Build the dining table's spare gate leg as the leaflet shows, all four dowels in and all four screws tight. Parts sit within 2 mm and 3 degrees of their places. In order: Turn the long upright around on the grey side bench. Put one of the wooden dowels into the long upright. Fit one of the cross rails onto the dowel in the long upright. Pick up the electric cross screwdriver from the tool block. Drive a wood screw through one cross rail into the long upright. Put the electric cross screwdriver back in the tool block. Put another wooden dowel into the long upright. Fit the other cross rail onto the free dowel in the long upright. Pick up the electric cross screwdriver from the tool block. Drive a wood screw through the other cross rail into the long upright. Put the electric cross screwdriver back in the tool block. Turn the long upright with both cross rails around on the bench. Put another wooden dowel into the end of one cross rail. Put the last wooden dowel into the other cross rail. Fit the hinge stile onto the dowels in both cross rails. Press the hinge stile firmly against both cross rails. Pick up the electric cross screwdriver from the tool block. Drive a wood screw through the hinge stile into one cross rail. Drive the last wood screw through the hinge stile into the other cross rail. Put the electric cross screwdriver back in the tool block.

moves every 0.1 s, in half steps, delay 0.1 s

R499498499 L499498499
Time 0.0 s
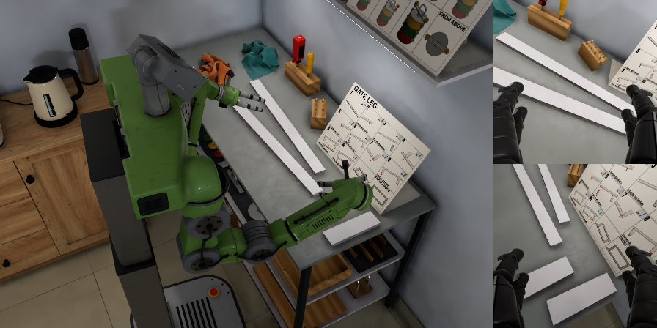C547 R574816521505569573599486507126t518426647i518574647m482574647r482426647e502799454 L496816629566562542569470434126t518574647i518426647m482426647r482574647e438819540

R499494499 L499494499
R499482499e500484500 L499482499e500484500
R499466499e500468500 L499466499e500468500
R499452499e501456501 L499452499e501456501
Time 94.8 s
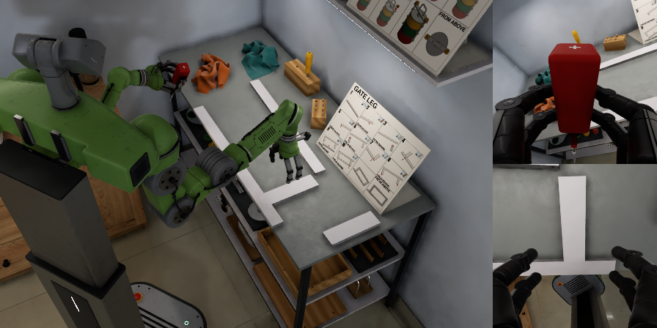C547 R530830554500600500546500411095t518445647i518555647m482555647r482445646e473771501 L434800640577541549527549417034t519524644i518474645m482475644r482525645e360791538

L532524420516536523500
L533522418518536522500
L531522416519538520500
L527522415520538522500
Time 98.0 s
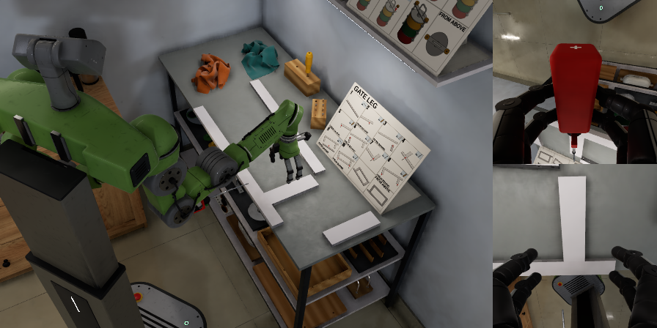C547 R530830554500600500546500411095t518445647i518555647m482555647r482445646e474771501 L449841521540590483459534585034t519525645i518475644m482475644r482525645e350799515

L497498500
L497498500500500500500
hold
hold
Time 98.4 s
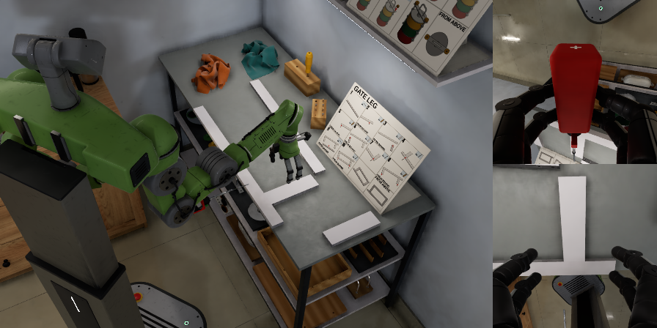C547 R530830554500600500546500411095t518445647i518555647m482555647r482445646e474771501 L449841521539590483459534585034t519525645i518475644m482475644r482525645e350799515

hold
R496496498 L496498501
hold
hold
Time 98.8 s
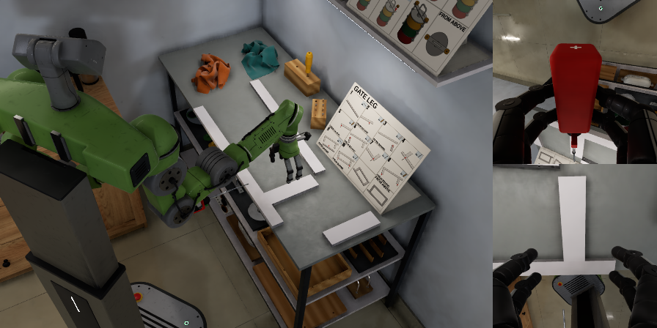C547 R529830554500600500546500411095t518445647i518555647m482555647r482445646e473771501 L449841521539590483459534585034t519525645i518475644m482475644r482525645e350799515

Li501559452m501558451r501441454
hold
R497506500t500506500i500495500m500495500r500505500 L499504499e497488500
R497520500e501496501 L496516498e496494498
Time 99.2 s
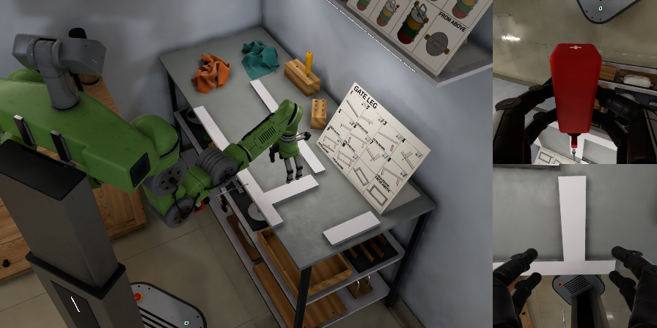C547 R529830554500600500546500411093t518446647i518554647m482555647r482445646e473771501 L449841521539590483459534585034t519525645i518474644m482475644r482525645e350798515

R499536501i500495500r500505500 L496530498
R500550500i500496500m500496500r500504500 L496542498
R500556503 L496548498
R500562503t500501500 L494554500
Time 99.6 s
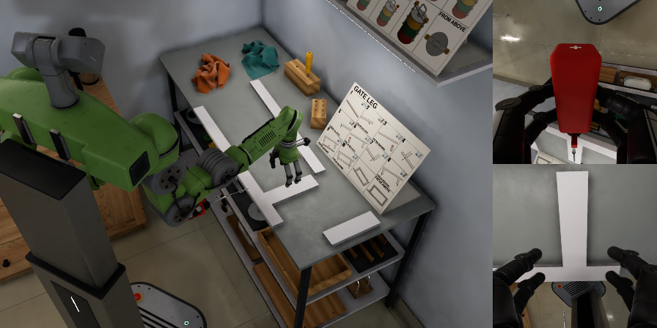C547 R530840554499600500546500411083t518450647i518549647m482549647r482451646e474774501 L449850521539590483459534585034t519525645i518474644m482475644r482525645e349800514

R499562501t500503500i500492500m500492500r500509500 L494554500
R500558500t500518499i500472497m500472497r500528497 L497548500
R500552500t500502500i500497500m500497500r500503500 L500540500
R499546501500502497500t500496500i500508500m500508500r500491500 L501534501
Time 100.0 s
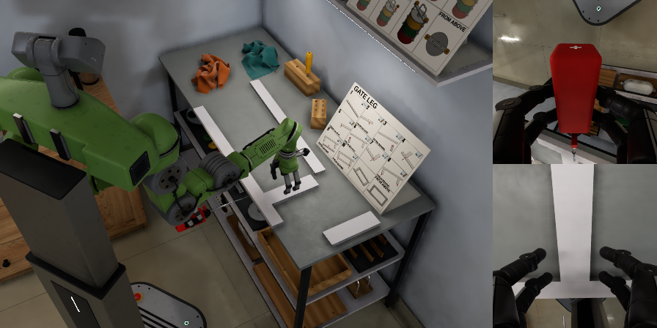C547 R530852555499600500546500411057t518460646i518534646m482534646r482467646e475778502 L449860521539590483459534585034t519525645i518474644m482475644r482525645e349802514

R497542500i500516501r500484501 L506526503
R497540500501500499500 L504518502
R497534497 L501508501
R497528497
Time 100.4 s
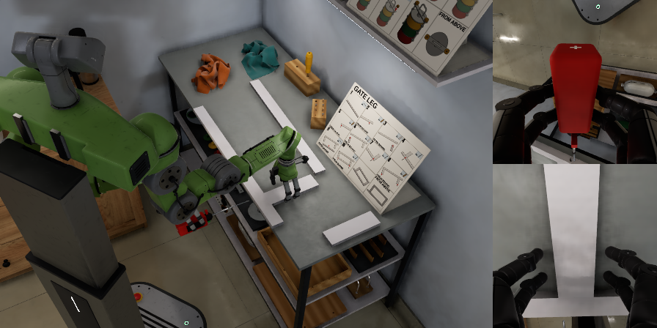C547 R530861555500600500545500411079t518452647i518547647m482547647r482453647e475781503 L450865522539590483459534585034t519525645i518474644m482475644r482525645e350804514

R499516499 L497500500
R497506500
hold
hold
hold
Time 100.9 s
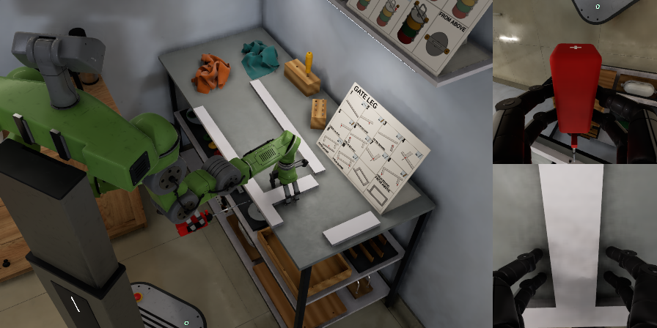C547 R530864555500600500545500411080t518452647i518548647m482547646r482452647e476783503 L450866522539590483459534585034t519525645i518474644m482475644r482525645e350804514

Re503488503 L503496494e504486502
L509498492e510486502
L512498489e511494503
L510500490
L509494495
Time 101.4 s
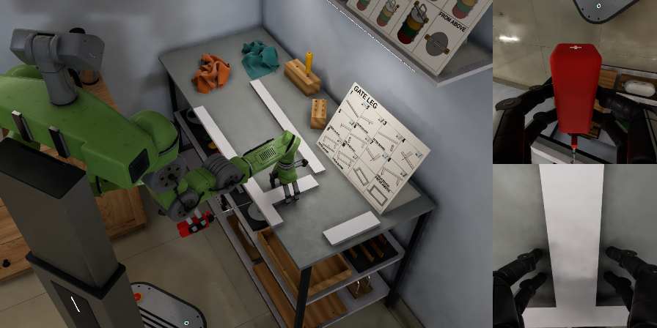C547 R530864555500600500545500411080t518452647i518548647m482547646r482452647e476782503 L452866520539590483459534585034t519525645i518474644m482475644r482525645e352803515

L506496500
L507496504
L510496505
L510496505
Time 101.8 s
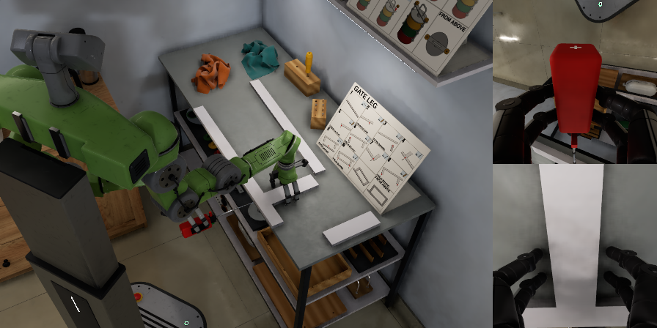C547 R530864555500600500545500411080t518452647i518548647m482547646r482452647e476782503 L454866520539590483459534585034t519525645i518474644m482475644r482525645e354803515

L507498504
L507496504
L506496503
hold
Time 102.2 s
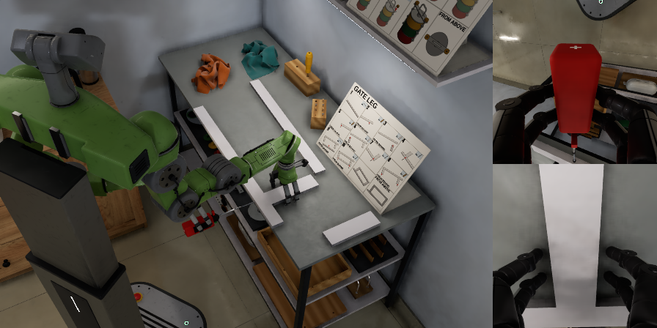C547 R530864555500600500545500411080t518452647i518548647m482547646r482452647e476782503 L456866521539590483459534585034t519525645i518474644m482475644r482525645e356803516

hold
hold
L501496501
L504496502499498501500
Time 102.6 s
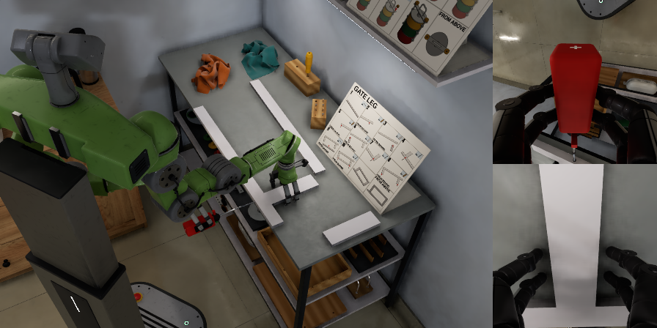C547 R530864555500600500545500411080t518452647i518548647m482547646r482452647e476782503 L457866522539590483459534585034t519525645i518474644m482475644r482525645e357803516

L508496503
L510494505497500503500
L511494506
L515494508499500501500
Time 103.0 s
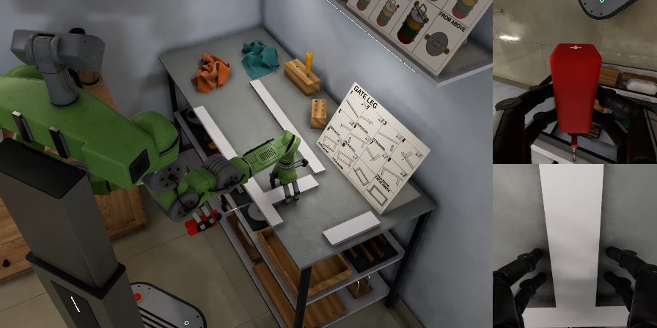C547 R530864555500600500545500411080t518452647i518548647m482547646r482452647e476782503 L459866522538591481458535584034t519525645i518474644m482475644r482525645e360802517

L515496508t499455474i501559452m501558451r501441454
L515496508i501559452m501558451r501441454
L512496508i501559452m501558451r501441454
Rt500503500i500498500m500497500r500503500 L512496508i501559452m501558451r501441454
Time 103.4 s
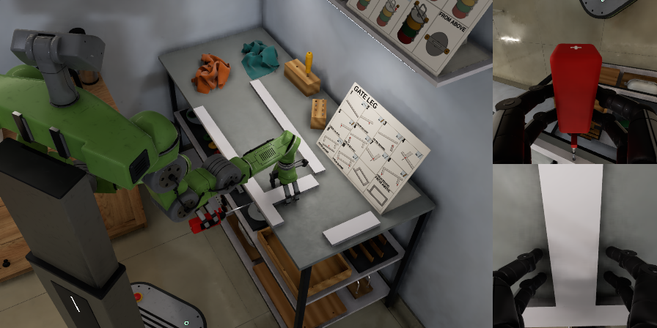C547 R530864555500600500545500411080t518452647i518548647m482547646r482452647e476782503 L462866524537591481458535584034t518525645i518475644m482475644r482525645e364802518

R497500500t500509500i500492500m500491500r500509500 L511496506i501559452m501558451r501441454
R497504500t500512500i500488500m500488500r500512500 L510496505i501559452m501558451r501441454
Rt500511500i500488500m500488500r500512500e500510500 Le507498502
Rt500504499i500493499m500493499r500507499
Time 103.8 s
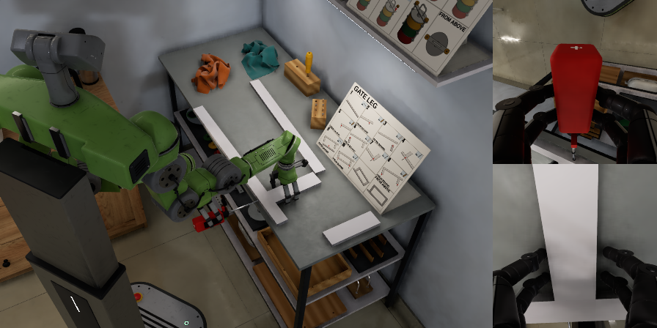C547 R530865555500600500545500411064t518461647i518540647m482539647r482461647e476782503 L465866525537591481458535584034t518525645i518475644m482475644r482525645e367802519

R497500497t500520495i500470492m500470492r500530492
Rt500540484i500448474m500446473r500554473
Rt500550473i500437458m500435455r500564456
Rt500549474i500438459m500436456r500564457
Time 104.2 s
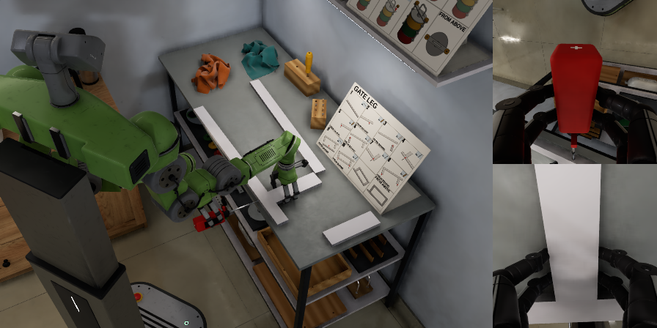C547 R530865555500600500545500411053t518465646i518534646m482535646r482466646e476783503 L465865525537591481458535584034t518525645i518475644m482475644r482525645e367802519

Rm500436457r500563458
Rt501548475
Rr500562459
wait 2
R494500497 L501494501
R490502495 L504492504
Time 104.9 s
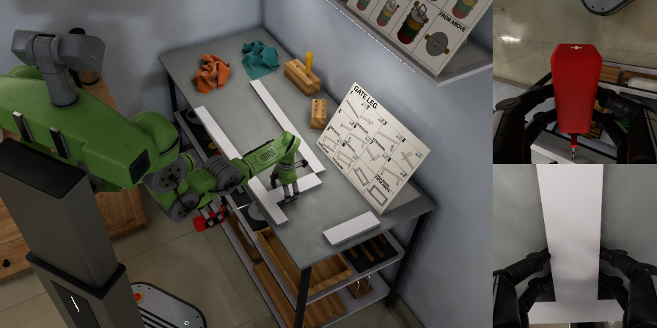C547 R530865555500600500546500411053t519466645i518534645m482535645r482466645e476783503 L465865525537591481458535584034t518525645i518475644m482475644r482525645e367802519

R489504494 L507490504
R488506492 L507490504
R486508494 L508490506
R485510492 L508490506
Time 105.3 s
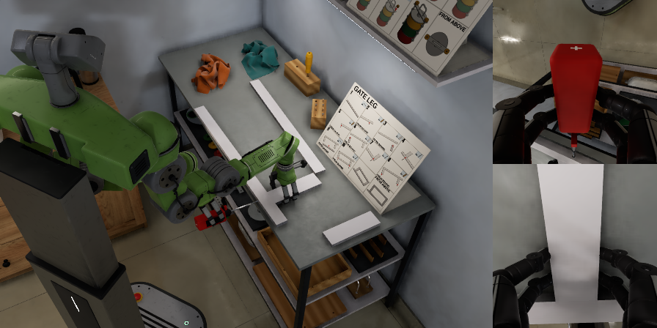C547 R529865554501600500545500411053t520466645i518534645m482535645r482466645e474784502 L467865526537591481458535584034t518525645i518475644m482475644r482525645e369801519

R485512492 L511490506501498499500
R485514492 L511490506
R485514492 L508490506
hold
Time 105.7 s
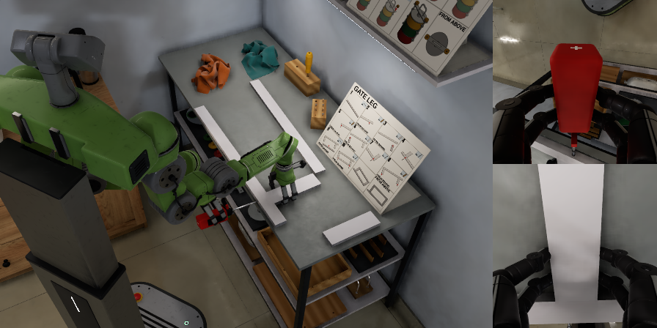C547 R529865554501600500545500411052t520466645i518534645m482535645r482466645e474784502 L468864527536591481457534584034t518525645i518475644m482475644r482525645e371801520

L510490505
L510490505502500496500
L511490506
hold
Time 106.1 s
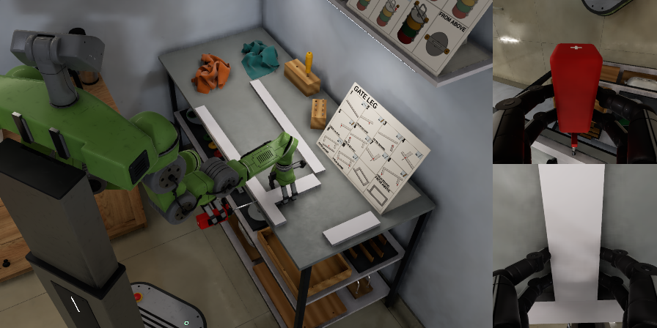C547 R529865554501600500545500411052t520466645i518534645m482535645r482466645e474784502 L468864527536591481457534584034t518525645i518475644m482475644r482525645e371801520

L511490506t501454470i500559454m500558454r500441452
hold
L511490506
hold
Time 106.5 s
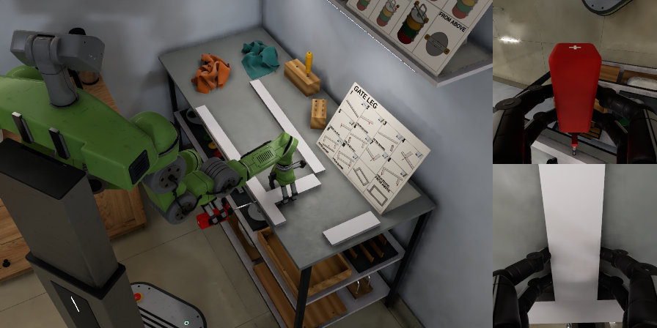C547 R529865554501600500545500411052t520466645i518534645m482535645r482466645e474784502 L468864527536591480457535584034t520524644i518474644m482475644r482525645e372801520

L511490506
hold
L511490506
hold
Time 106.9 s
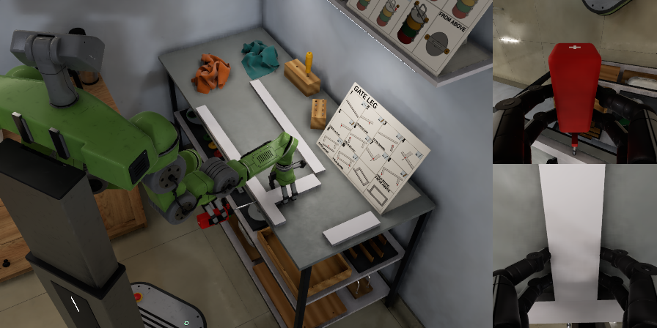C547 R529865554501600500545500411052t520466645i518534645m482535645r482466645e474784502 L469864528536591480458535584034t520524644i518474644m482475644r482525645e372801520

L511490506
L511490506
L511490506
L511490506
